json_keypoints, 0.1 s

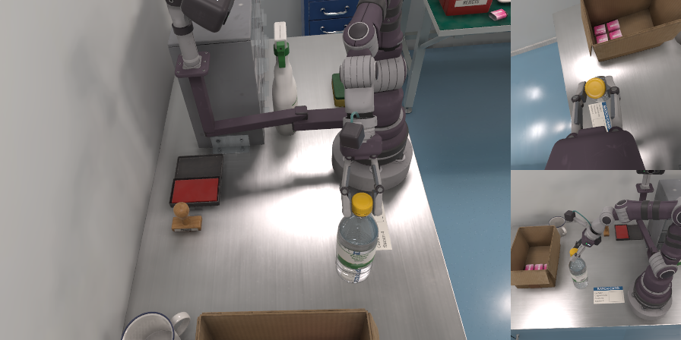R 275 -74 237, 60 0 -80, 0 -100 0, 30. Camera 642 -166 780, -63 -9 -77, -2 99 -11
{"arm": {"points": [203.6, -74.3, 333.0, 275.2, -48.8, 236.9, 275.4, -98.6, 236.7]}}

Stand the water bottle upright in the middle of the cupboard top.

{"arm": {"points": [203.2, -74.3, 334.3, 275.0, -63.7, 238.3, 275.1, -83.7, 238.2]}}
